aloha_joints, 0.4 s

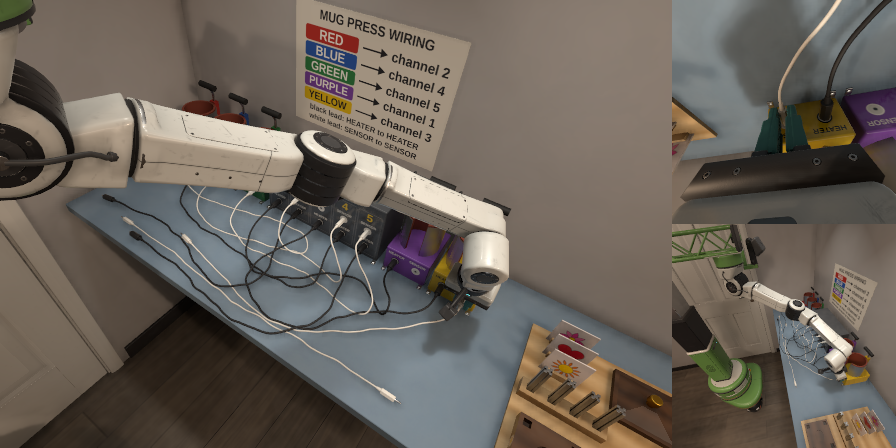R joints 24 69 94 35 -61 -63 -70, 829 -452 48, 34 0 -94, 0 100 0, 11. Torso joints 527. Base. Camera 228 -443 736, 63 36 -69, 55 -83 8
[0.419, 1.207, 1.638, 0.616, -1.064, -1.092, -1.215, 0.12, 0.527, 0.000, 0.000, 0.000]

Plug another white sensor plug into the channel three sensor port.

[0.410, 1.209, 1.645, 0.639, -1.059, -1.095, -1.227, 0.29, 0.527, 0.000, 0.000, 0.000]
